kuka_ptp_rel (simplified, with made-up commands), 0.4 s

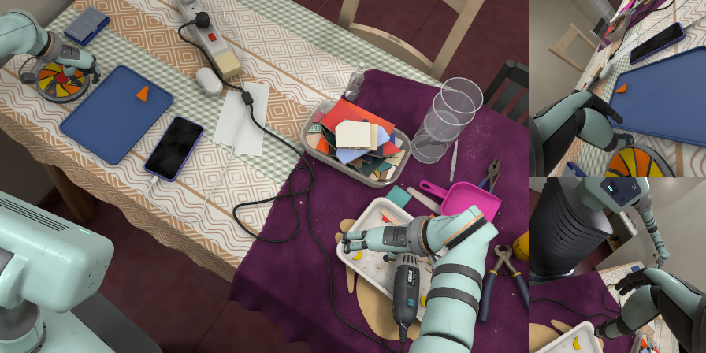R joints 102 70 -96 68 -61 104 40, 550 -274 171, 1 12 -99, -45 89 11, 61, tips 12 3 105, 18 76 105, 3 76 105. L joints 27 84 -21 90 119 -58 -19, 518 442 49, -1 0 -100, -80 60 1, 12, tips 12 -22 105, 13 -57 106, 5 -37 62. Torso joints 166. Base. Camera 134 -292 1155, 38 23 -90, 63 -77 7

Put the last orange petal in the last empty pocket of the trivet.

R: PTP_REL {A1 0.04, A2 0.17, A3 0.03, A4 0.29, A5 0.02, A6 -0.14, A7 0.16}
R: GRIP(61.4)
L: PTP_REL {A1 19.56, A2 -15.23, A3 -7.13, A4 -14.03, A5 4.77, A6 -20.35, A7 -11.53}
L: GRIP(11.9)
